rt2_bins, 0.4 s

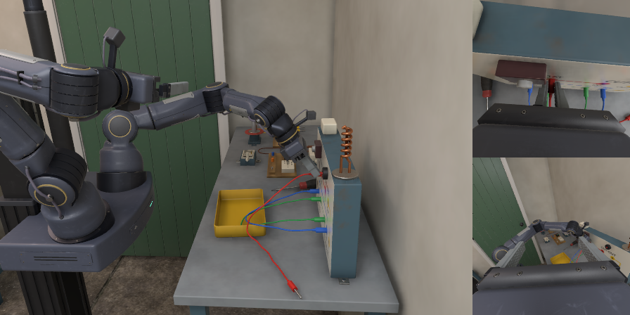R 329 -204 486, 32 94 -13, 94 -33 -12, 110. L 679 76 164, 58 -1 -82, -2 -100 0, 13. Base. Camera 573 -1003 625, -11 93 -36, 99 9 -5

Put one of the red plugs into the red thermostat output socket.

0 127 128 128 128 128 128 0 128 128 128 128 128 128 191 128 128 128
